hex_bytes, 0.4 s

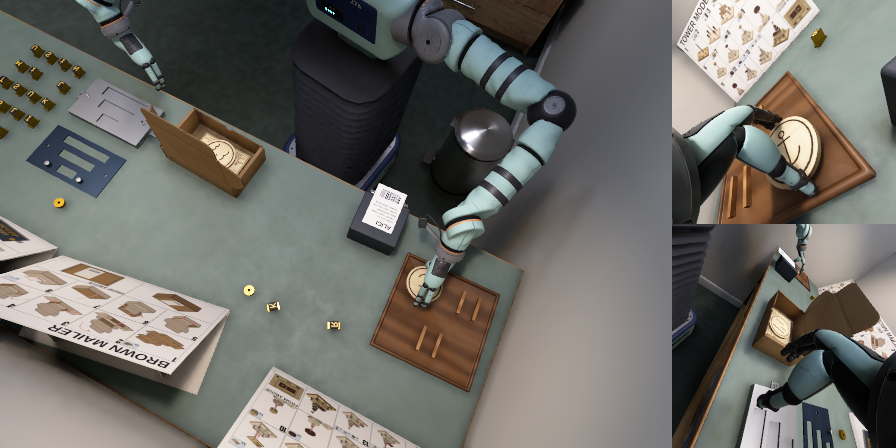R -387 893 712, 0 100 0, 66 0 -75, 62, tips 12 2 105, 17 77 106, 3 76 105. L 296 1000 224, -1 100 -2, 31 2 95, 81, tips 13 9 104, 19 -96 102, 3 -89 104. Base. Camera 1022, 8 93 35, 100 -8 0

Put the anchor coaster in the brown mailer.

8008008008008008003C58008008008008008008008008008068027B28008008001298008008008008008008007E37FF800800800
